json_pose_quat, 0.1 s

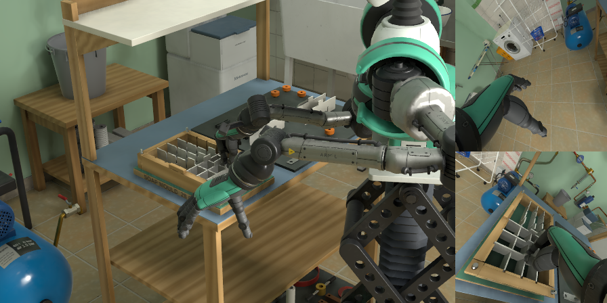R 451 -129 890, 4 -3 -100, 81 -59 5, 0, tips 15 38 124, 17 51 125, 7 45 65, -10 42 57, -22 41 52. L 336 449 1069, 0 0 -100, -100 0 0, 96, tips 15 12 123, 21 -106 124, 4 -106 125, -13 -107 122, -28 -104 102. Base. Camera 46 1548 1833, 21 -86 -47, -98 -22 -3
{"right": {"position": [0.451, -0.129, 0.890], "rotation": [0.022, 0.891, 0.453, 0.010], "gripper": 0.000, "thumb": [0.015, 0.038, 0.124], "index": [0.017, 0.051, 0.125], "middle": [0.007, 0.045, 0.065], "ring": [-0.010, 0.042, 0.057], "little": [-0.022, 0.041, 0.052]}, "left": {"position": [0.336, 0.449, 1.069], "rotation": [0.001, -0.707, 0.707, -0.002], "gripper": 0.096, "thumb": [0.015, 0.012, 0.123], "index": [0.021, -0.106, 0.124], "middle": [0.004, -0.106, 0.125], "ring": [-0.013, -0.107, 0.122], "little": [-0.028, -0.104, 0.102]}, "base": [0.000, 0.000, 0.000]}

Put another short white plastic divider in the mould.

{"right": {"position": [0.451, -0.128, 0.884], "thumb": [0.017, 0.046, 0.122], "index": [0.017, 0.048, 0.124], "little": [-0.021, 0.041, 0.052]}}
